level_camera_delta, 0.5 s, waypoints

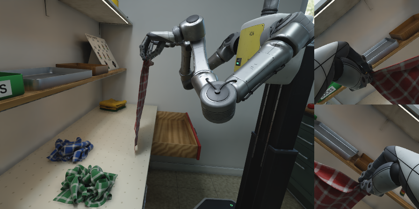R -45 4 1078, -47 88 -5, -88 -47 -8, 0, tips 17 44 134, 26 54 136, 5 53 136, -12 51 131. L -48 6 782, -46 88 6, 88 47 -11, 0, tips 18 -48 133, 28 -57 135, 7 -55 134, -11 -52 132. Base. Camera 1313, 2 26 97, 100 -7 0

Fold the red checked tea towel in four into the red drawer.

R500500503500499500500t505538479i492477488m500487493r500500500 L500499503500501500501t504468482i492521490m499510495r500499500 B426384492
